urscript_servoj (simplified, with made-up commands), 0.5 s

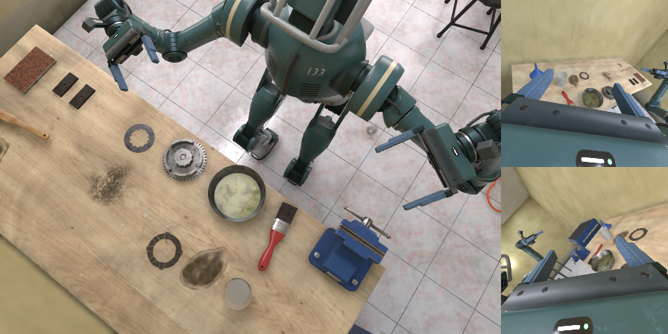R joints 30 39 32 115 -69 87 10, 402 -298 330, 48 88 -2, 74 -42 -52, 110. L joints 56 79 20 115 -68 87 16, 321 337 469, 80 -53 -29, -53 -84 6, 110. Torso joints 364. Camera 621 208 1130, -22 -16 -96, -58 81 0
right: servoj([0.5222, 0.6722, 0.5560, 2.0007, -1.2075, 1.5177, 0.1694])
right: rq_move(0)
left: servoj([0.9817, 1.3866, 0.3472, 2.0024, -1.1790, 1.5248, 0.2718])
left: rq_move(0)
set_torso([0.364])

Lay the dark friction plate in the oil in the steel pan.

right: servoj([0.7121, 0.5728, 0.1452, 1.8126, -1.3681, 1.4003, 0.2239])
left: servoj([0.9802, 1.3839, 0.3498, 2.0031, -1.1802, 1.5268, 0.2724])
